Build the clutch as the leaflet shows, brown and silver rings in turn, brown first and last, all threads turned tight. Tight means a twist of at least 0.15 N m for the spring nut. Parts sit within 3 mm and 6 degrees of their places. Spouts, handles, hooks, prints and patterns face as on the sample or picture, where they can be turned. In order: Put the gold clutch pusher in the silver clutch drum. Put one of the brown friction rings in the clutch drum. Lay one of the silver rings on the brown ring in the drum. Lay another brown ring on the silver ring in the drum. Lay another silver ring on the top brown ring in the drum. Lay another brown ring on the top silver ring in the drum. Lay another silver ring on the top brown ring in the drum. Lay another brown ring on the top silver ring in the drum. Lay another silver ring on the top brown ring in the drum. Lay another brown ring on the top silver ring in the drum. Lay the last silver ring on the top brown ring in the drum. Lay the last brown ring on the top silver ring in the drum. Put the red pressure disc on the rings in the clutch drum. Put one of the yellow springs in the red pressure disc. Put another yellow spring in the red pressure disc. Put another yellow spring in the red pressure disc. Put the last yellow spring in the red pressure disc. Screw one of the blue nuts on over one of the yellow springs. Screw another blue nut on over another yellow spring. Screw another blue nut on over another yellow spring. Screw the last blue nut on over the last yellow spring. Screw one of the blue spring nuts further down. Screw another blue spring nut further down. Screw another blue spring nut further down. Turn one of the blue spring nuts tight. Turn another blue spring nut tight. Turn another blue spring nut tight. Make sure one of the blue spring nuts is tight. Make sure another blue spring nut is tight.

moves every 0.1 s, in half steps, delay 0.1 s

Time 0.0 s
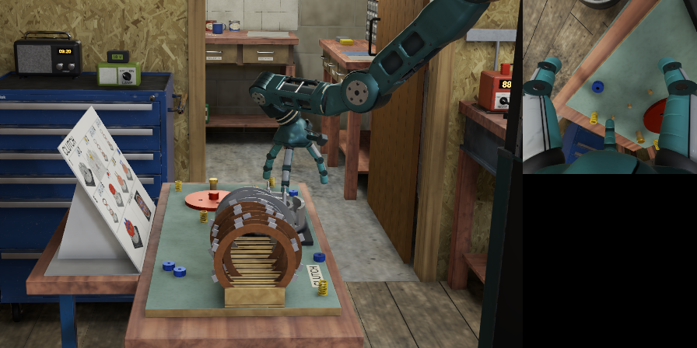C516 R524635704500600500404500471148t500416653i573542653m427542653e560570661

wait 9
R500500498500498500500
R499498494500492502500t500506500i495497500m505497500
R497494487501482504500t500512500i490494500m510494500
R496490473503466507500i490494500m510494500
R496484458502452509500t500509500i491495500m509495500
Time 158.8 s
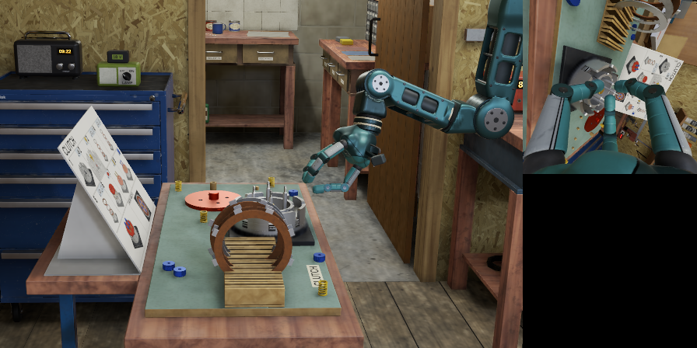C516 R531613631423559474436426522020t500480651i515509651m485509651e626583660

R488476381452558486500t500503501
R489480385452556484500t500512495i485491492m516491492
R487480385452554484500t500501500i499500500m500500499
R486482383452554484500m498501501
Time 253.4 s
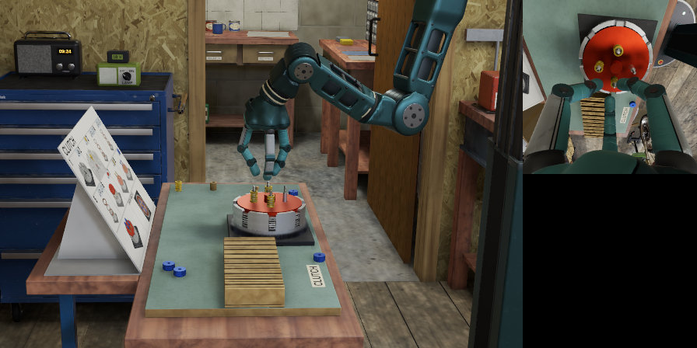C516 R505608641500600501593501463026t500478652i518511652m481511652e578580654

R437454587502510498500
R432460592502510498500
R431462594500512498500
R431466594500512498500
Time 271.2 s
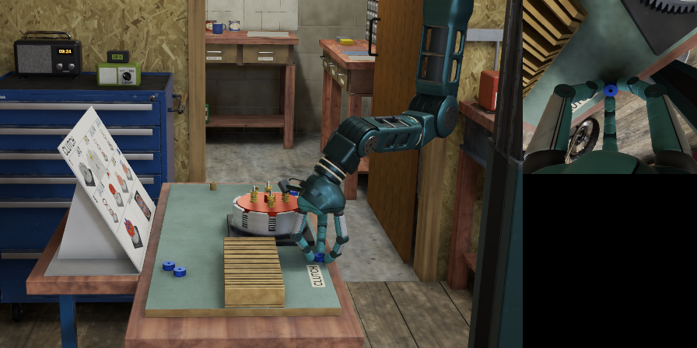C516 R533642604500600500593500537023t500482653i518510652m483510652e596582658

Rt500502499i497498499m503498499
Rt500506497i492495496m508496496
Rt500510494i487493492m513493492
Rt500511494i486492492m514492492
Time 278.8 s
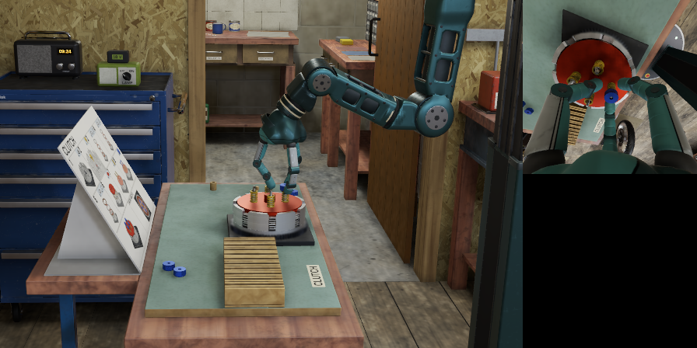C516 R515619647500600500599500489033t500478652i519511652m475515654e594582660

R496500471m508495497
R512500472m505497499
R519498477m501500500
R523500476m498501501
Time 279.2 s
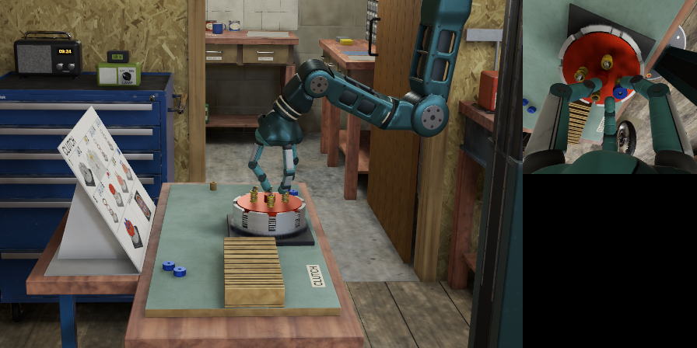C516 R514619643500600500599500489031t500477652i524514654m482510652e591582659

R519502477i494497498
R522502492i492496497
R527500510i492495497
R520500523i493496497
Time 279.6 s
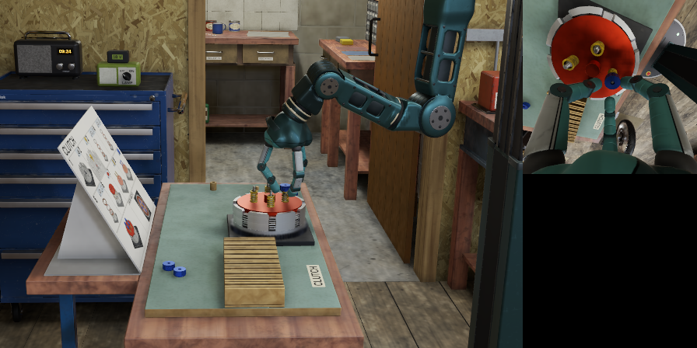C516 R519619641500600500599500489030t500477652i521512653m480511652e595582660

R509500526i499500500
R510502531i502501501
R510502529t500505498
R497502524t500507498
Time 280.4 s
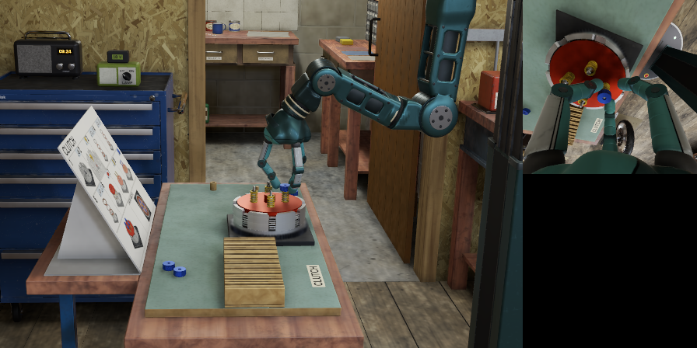C516 R517619648500600500599500489031t500480652i519511652m476514654e596582661

R470500496t500497501m506497498
R483500484m507496497
R496500471m508495497
R512500472
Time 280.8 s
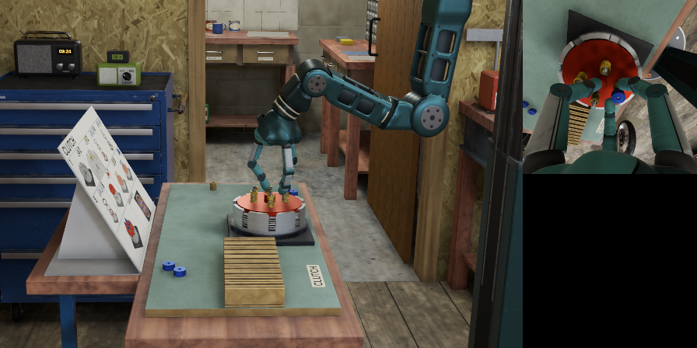C516 R513619645500600500599500489030t500477653i519511652m479512652e592582660

R519500477m500500501
R521500476m498501501
R519500477i494497498
R522500492i492496497
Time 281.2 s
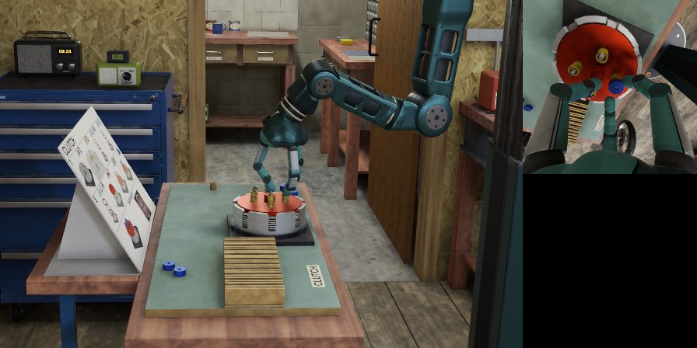C516 R516619641500600500599500489034t500477653i526515654m481511652e593582659

R527500510i492495497
R520500523i493496498
R509500526i499500500
R510502531t500503499i502501501
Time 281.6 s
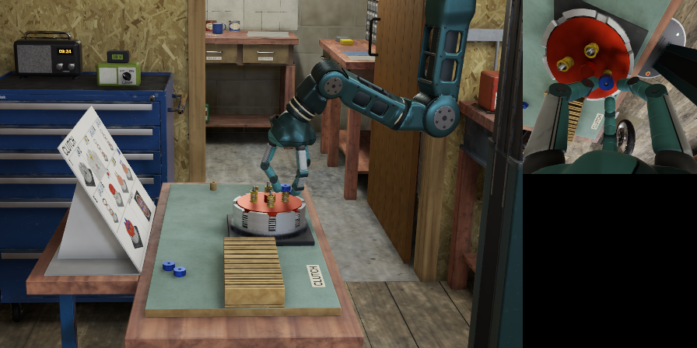C516 R520619643499600499599501489030t500473654i517510651m480512652e597582661

R510502529t500506498
R497502524
R478502518t500508497
R470500506
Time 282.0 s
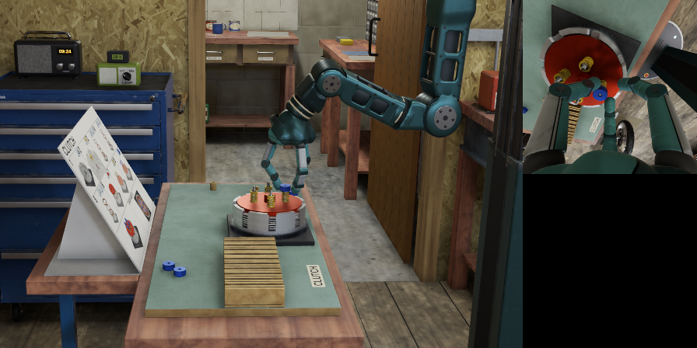C516 R520620648500600500599500489029t500477653i520511652m480512652e599582661

R475500493t500501500
R487500483t500498501
R498500479m506497498
R505500485m505497498
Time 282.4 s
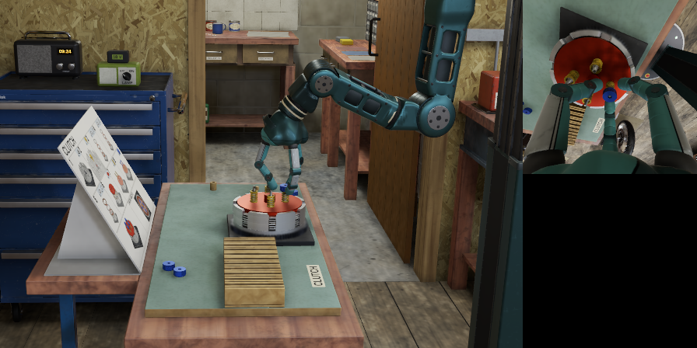C516 R516620646500600500599500489030t500478652i520511652m478513653e595582660

Rt500499500m502499499
hold
hold
R513500499m499501501
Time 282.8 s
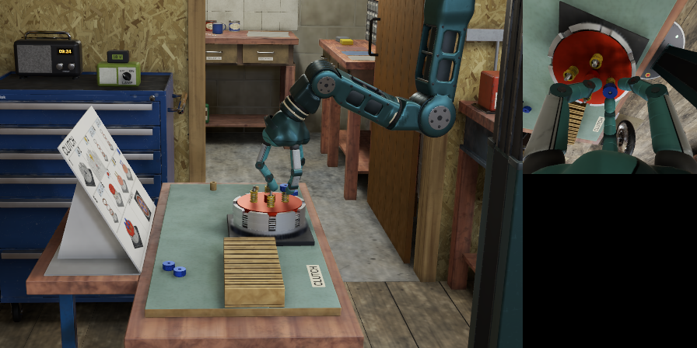C516 R517619645500600500599500489029t500477652i520511652m481511652e595582660

R524498501
R525498509
R517500518
R498500520t500505499
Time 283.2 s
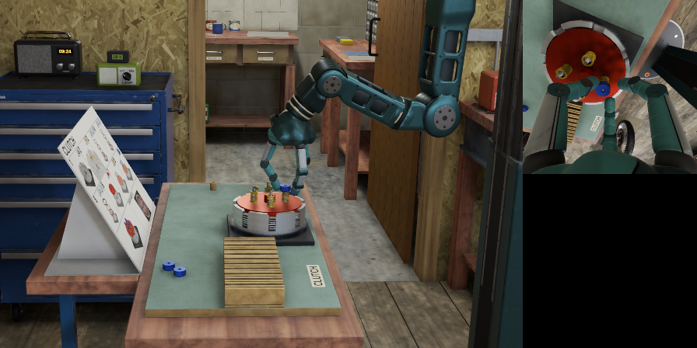C516 R520619646499600500599501489033t500472654i520511652m480512653e598582661

R480500518t500506498
R470500508t500505499
R470500496t500501500
R471500494t500499500m504498498
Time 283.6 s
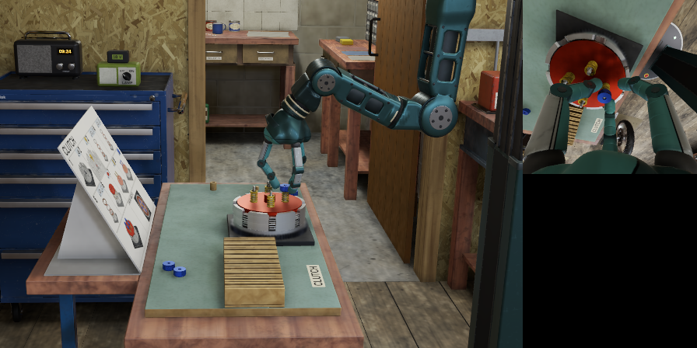C516 R517619648500600499599500489032t500478652i520511652m475514654e596582661

R471500494m506496497
R481500484t500499500m508496497
R496500471m508495497
R512500472
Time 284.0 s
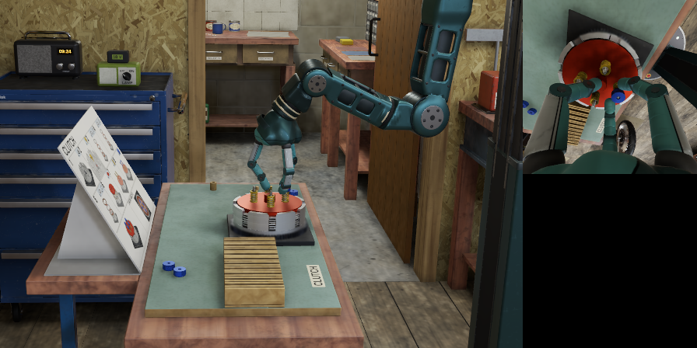C516 R513619645500600500599500489030t500477652i520511652m479512652e591582659

R519500477m500500501
R521500478m498501501
R519500477i494497498
R522500490i493496497
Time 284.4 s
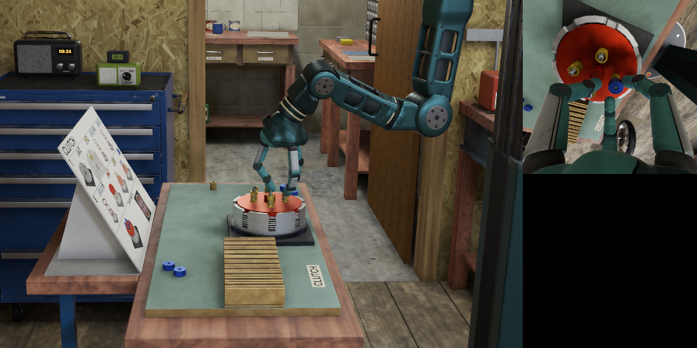C516 R516619642500600500599500489033t500477652i525515654m481511652e593582659

R525500509i492495497
R519502525
R508500528i500500501
R510502529
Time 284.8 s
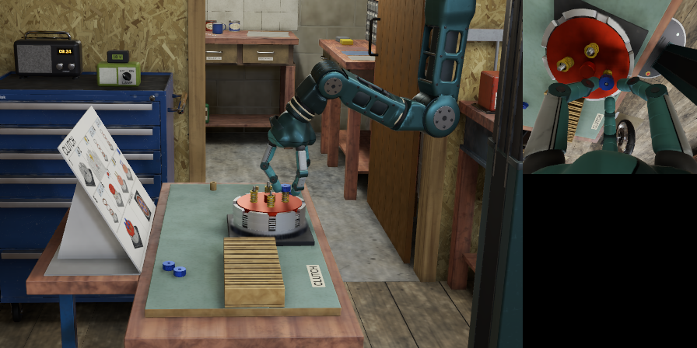C516 R520619643499600499599501489030t500473653i518510651m480511652e597582661

R510502529t500505499i502501501
R497502526t500507498
R479502520t500508498
R470500506
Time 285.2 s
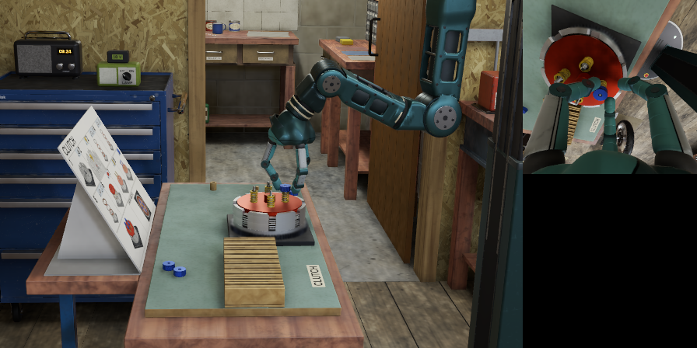C516 R520620648500600500599500489029t500477653i520511652m480511652e599582661

R473500494t500499500
R469500491
R469500493m506497498
R481500484m507496498
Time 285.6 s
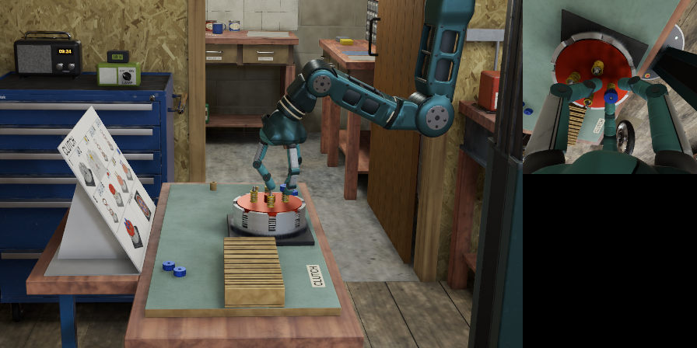C516 R515620647500600500599500489033t500477652i520511652m475515654e594582660

R496498473m508495498
R512498472m504497499
R518500481m501500500
R523502497m498501500
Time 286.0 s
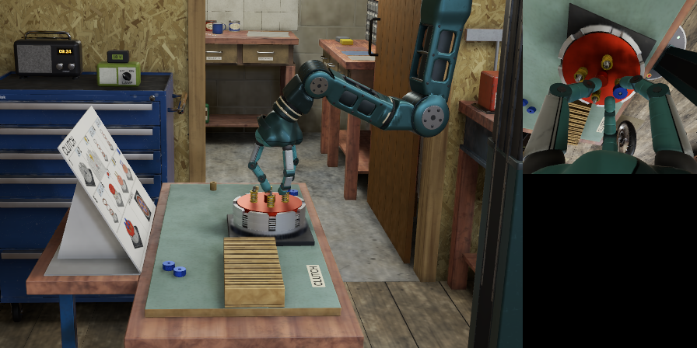C516 R514619644500600500599500489031t500477652i524514654m482510652e592582659

R521500508i495497498
R512500513i495497498
R505500507i498499499
hold
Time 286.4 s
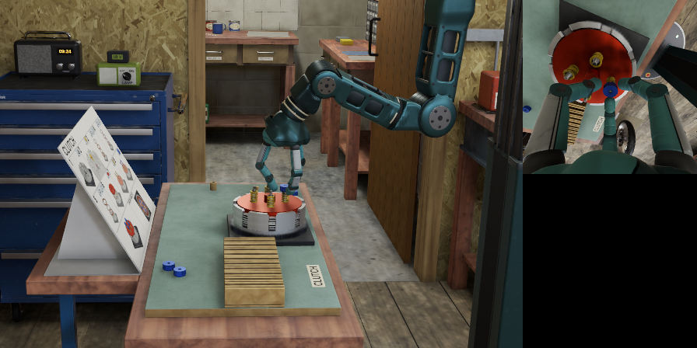C516 R517620644500600500599500489029t500477652i520511652m480511652e595582660

Ri501500500
hold
R500494498
R498486498
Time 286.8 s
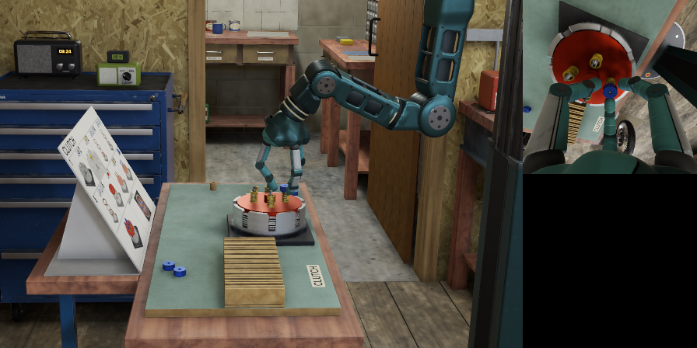C516 R517620645500600500599500489029t500477652i520511652m480512652e595582660

R493470492
R485458485500496500500t500498500i502501500m498501500
R470450467500492498500
R455450450500490498500
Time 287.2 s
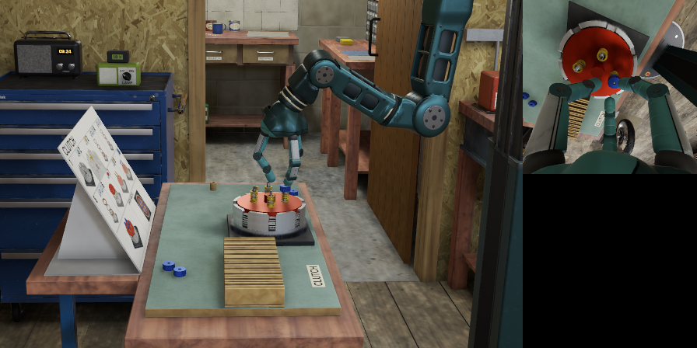C516 R515613643500600500600500490031t500476652i521512652m479512652e592582659

R441456430500488498500
R433466419500486498500
R428474413500484500500
R428478415500484500500
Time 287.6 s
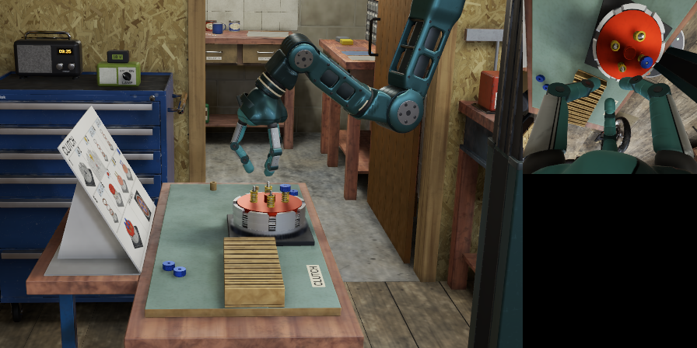C516 R503604628501600500600499499034t500475652i522513652m478513652e576578652

R430480416498484500500
R430480414498484500500
R428482413500482502500
R428482413500484502500
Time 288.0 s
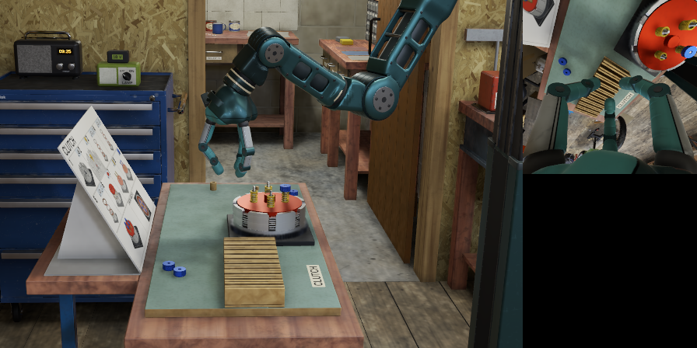C516 R488600610502600501599498511034t500475652i522513652m478513652e560570641

R430482414498484502500
R430480414498484502500
R438482424497486504500
R448484436497488504500
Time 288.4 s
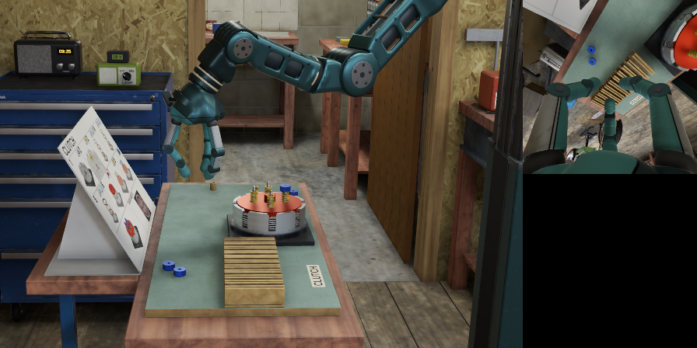C516 R474597592502600501597498523034t500475652i522513652m478513652e546556630

R463490453499490504500
R476492470
R488498487498498502500
hold
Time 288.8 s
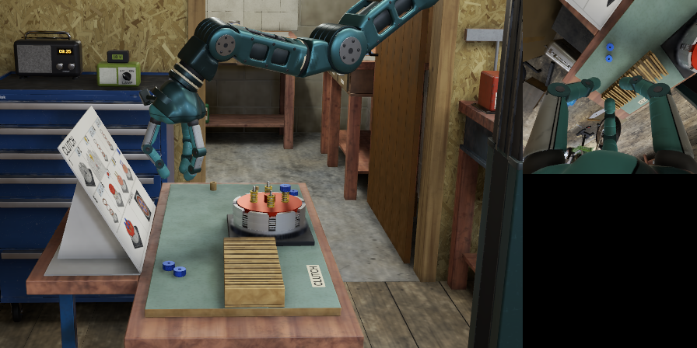C516 R467595583500600501596499528034t500475652i522513652m478513652e539544623

hold
hold
R500504502
R500512500e500512500
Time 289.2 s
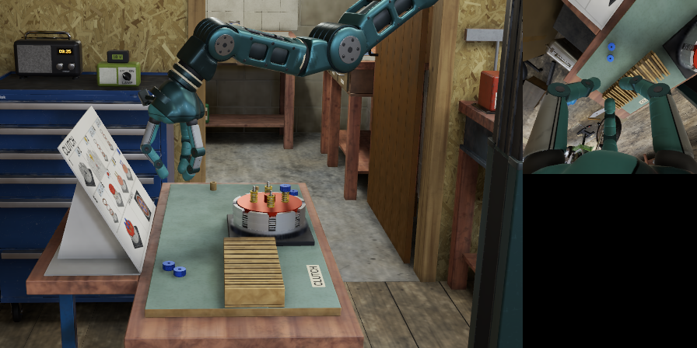C516 R466595583500600499596500529034t500475652i522513652m478513652e539543623

R500526500e500526500
R502538500e500538498
R500548500e500542500
R500552500e500544500
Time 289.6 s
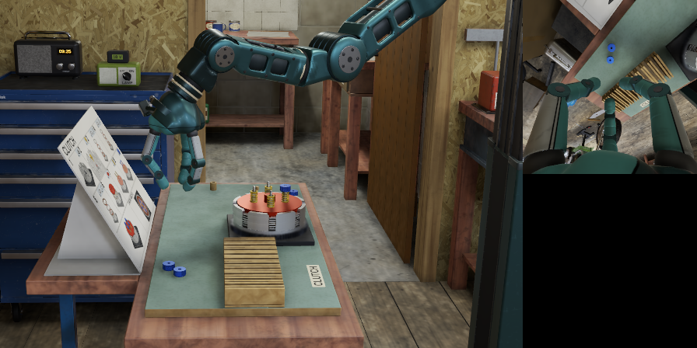C516 R466601583500600499596500528034t500475652i522513652m478513652e539548623

R500548500e500542500
R500538500e500540500
R500538500e500540500
R500538500e500540500
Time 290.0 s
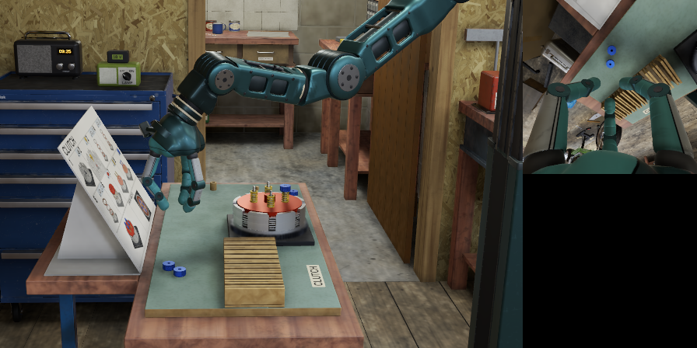C516 R466610583500600499596500528034t500475652i522513652m478513652e539556624

R500540500e500540500
R500538500e500540500
R500538500e500540500
R500538500e500540500
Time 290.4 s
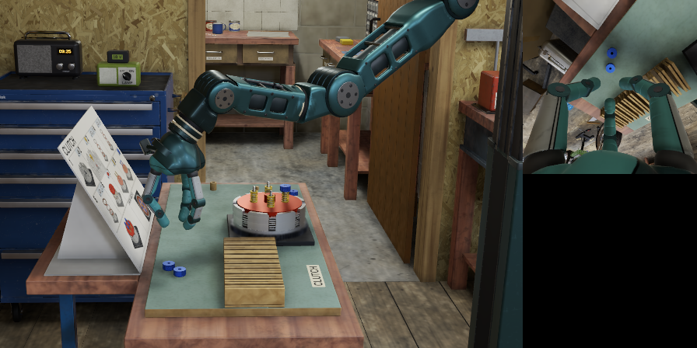C516 R466619583500600499596500528034t500475652i522513652m478513652e539565624

R500540500e500540500
R500540500e500540500
R500540500e500540500
R500536500e500540500
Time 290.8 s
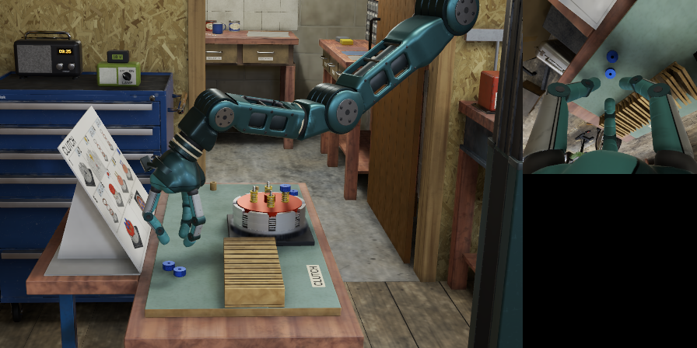C516 R466627583500600499596500529034t500475652i522513652m478513652e539573623

R500528500e498538500
R500516500e498528500
hold
hold
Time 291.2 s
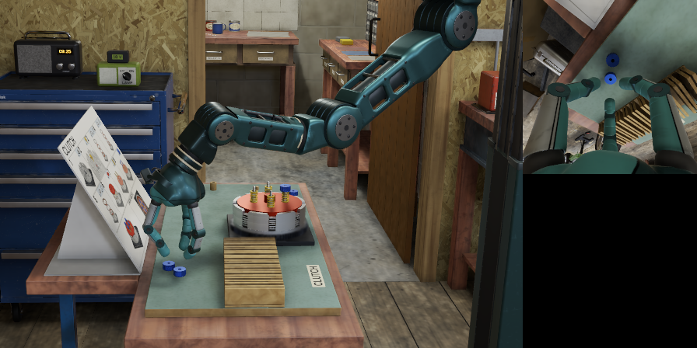C516 R466632583500600499596500528034t500475652i522513652m478513652e539581623

hold
hold
R500502502
R500508502
R500514500502500500500
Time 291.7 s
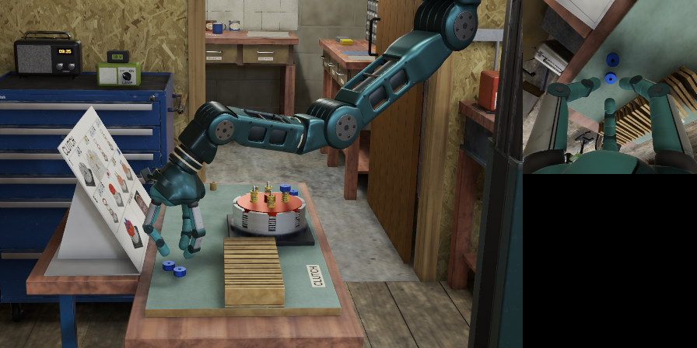C516 R466632583500600499596500529034t500475652i522513652m478513652e539581623

R502524500
R502530500
R502536500
R500534500t500503500i499499500m501499500
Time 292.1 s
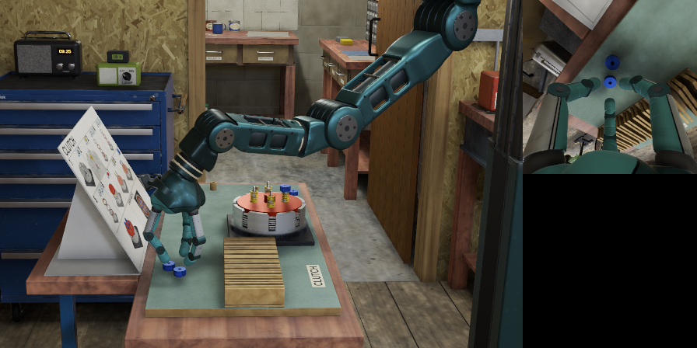C516 R467636583500600500596500529034t500475652i522513652m478513652e539581623

R500526500t500505500i497498500m503498500
R500516502
Rt500505500i497498500m503498500
Rt500505500i497498500m503498500
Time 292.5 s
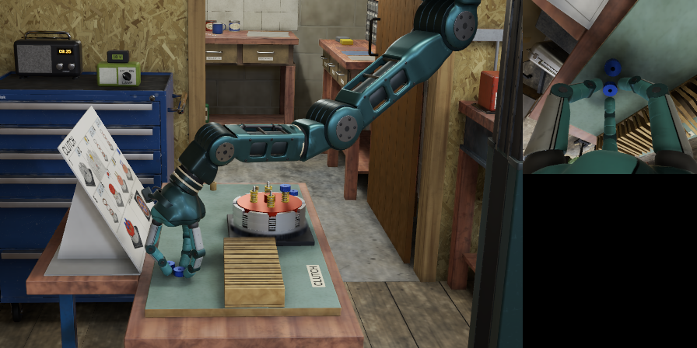C516 R467642583500600500596500529028t500479652i520511652m480511652e539581623

R500500500t500505500i497498500m503498500
Rt500505500i497498500m503498500
Rt500501500i496498500m501499500
Rt500503498i496498498m504498498
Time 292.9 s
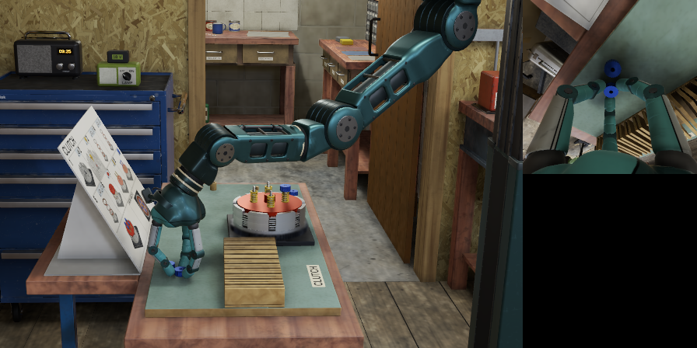C516 R467642584500600500596500529021t500484653i517510652m483510653e539581623

Rt500507496i491495495m510495495
Rt500511494i487493492m514492492
Rt500510495i488493493m513492493
R500492500e500492500
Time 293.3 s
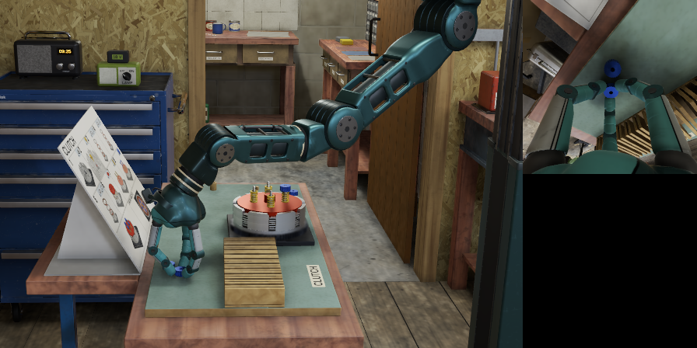C516 R467642583500600500596500529018t500485651i515509651m484509652e539581623

R500478500i489494494e500478500
R500462500e500464500
R500450500e500458500
R502446500e500458500
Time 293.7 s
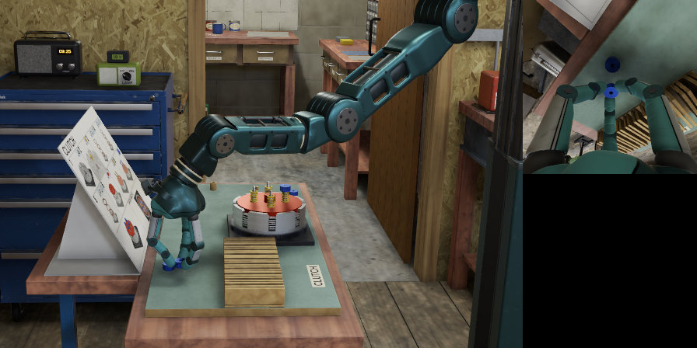C516 R467637583500600500596500529018t500485651i515509651m484509652e539577623

R500448500e500456500
R500456500e500456500
R500460500e500456500
R500460500e500458500
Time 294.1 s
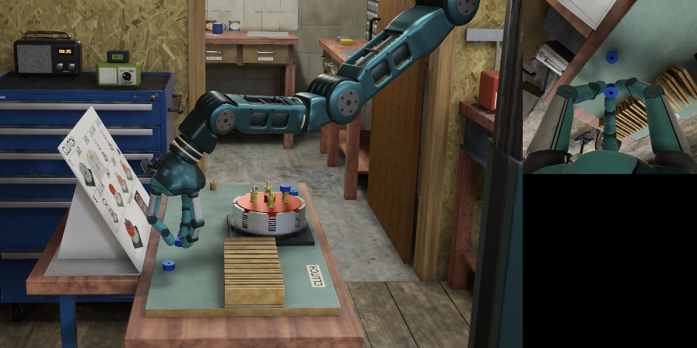C516 R467626583500600500596500529018t500485651i515509651m484509652e539568623

R500458500e500458500
R500458500e500458500
R500460500e500458500
R500470502e500458500
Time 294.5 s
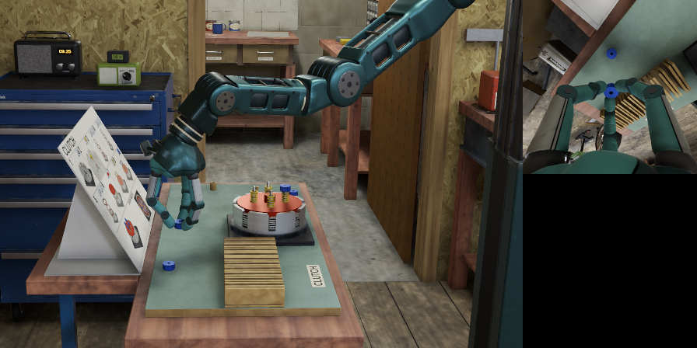C516 R467618583500600500596500529018t500485651i515509651m484509652e539560623

R500484502e500470500
R500494500
hold
hold
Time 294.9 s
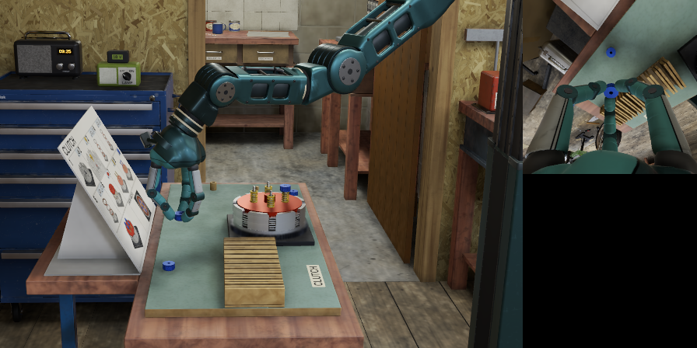C516 R467615584500600500596500529018t500485651i515509651m484509652e539553623

hold
R508498512500502500500t500508496i488495494
R515498526500506498500i488495495
R527498549500510498500i488495495
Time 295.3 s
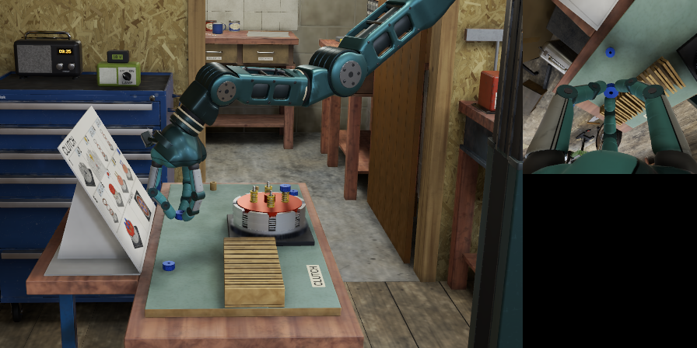C516 R468615585500600500596500528018t500485651i515509651m484509652e540555624

R535492565500514498500i488495495
R548492582500518498500i488495494
R552490591500520498500t500508497i488495494
R558490596500520498500i488495494
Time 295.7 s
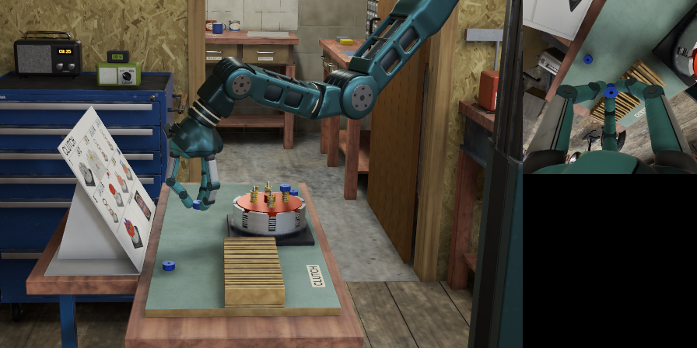C516 R475613599501600500599499517018t500485651i516509652m484509652e547567632

R558488596500520498500i488495494
R559490596500520500500i488495494
R559490598500520500500i488495494m514492493
R559490596500520500500i488495494
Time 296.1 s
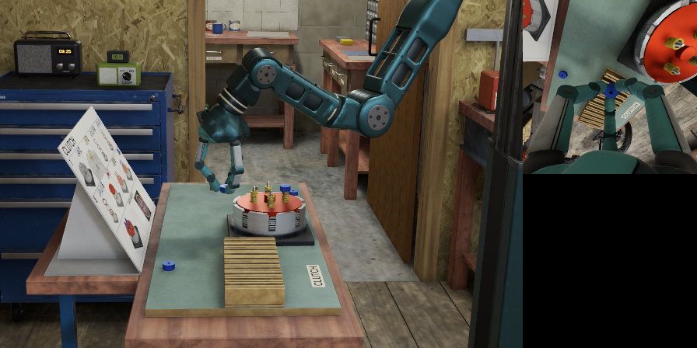C516 R488611618500600499600500503018t500485652i515509652m484509652e558579643

R558492596500520500500i488495494
R558498596502518500500i488495494
R556502593502514500500i488495494
R550510584502510498500i488495494
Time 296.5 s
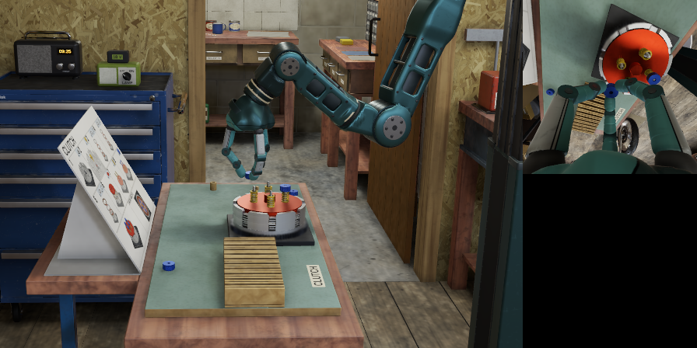C516 R500610638499600499599501490018t500485652i515509652m484509652e570586652

R540516572i488495494
R526518550i487495494
R516516532502498498500i487495494
R507510514i487495494
